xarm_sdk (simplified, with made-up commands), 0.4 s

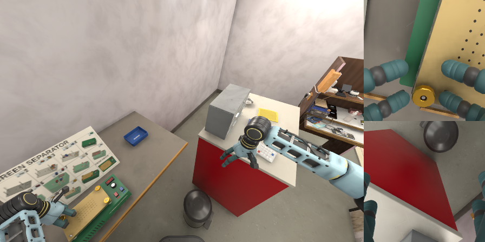R 418 -257 255, 0 0 -100, 0 100 0, 112, tips 19 -66 131, 19 66 131, -19 66 131, -19 -66 131. L 246 512 96, 9 -3 -100, -35 -94 0, 29, tips 19 23 109, 19 -22 109, -19 -23 109, -19 23 109. Base. Head 0 43. Camera 135 0 776, 73 0 -68, 0 -100 0
right.set_servo_cartesian([418.4, -257.0, 255.0, -179.9, 0.0, -179.9])
right.set_gripper_position(850)
right.move_thumb(18.6, -65.9, 131.1)
right.move_index(18.6, 65.8, 131.2)
right.move_middle(-18.6, 65.8, 131.2)
right.move_ring(-18.6, -65.8, 131.2)
left.set_servo_cartesian([246.4, 512.4, 95.8, 179.9, -5.4, -20.5])
left.set_gripper_position(217)
left.move_thumb(18.6, 22.5, 109.2)
left.move_index(18.6, -22.2, 109.1)
left.move_middle(-18.6, -22.8, 109.1)
left.move_ring(-18.6, 22.9, 109.4)
base.move(0.0, 0.0, 0.0)
head.move(0.0, 43.0)

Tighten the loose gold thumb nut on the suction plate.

right.set_servo_cartesian([418.3, -256.9, 255.0, -180.0, 0.0, -179.9])
right.move_thumb(18.6, -65.8, 131.2)
right.move_index(18.6, 65.7, 131.2)
right.move_middle(-18.6, 65.7, 131.2)
right.move_ring(-18.6, -65.7, 131.2)
left.set_servo_cartesian([243.0, 531.8, 95.9, 180.1, -5.6, 40.2])
left.set_gripper_position(215)
left.move_thumb(18.6, 22.7, 109.3)
left.move_index(18.6, -22.3, 108.6)
left.move_middle(-18.6, -22.6, 109.0)
left.move_ring(-18.6, 22.6, 108.7)
